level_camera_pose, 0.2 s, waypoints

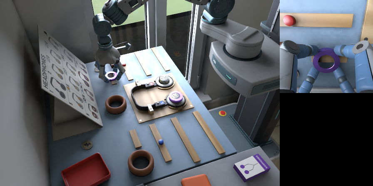R -176 752 894, 0 100 1, -44 1 -90, 51, tips 0 -35 156, 35 0 157, 0 35 157, -35 0 157. Camera 768, -4 70 71, 100 5 0
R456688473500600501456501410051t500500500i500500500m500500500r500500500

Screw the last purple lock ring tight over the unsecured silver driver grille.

R457681473500600501459501409037t500510497i483500494m500483494r517500494
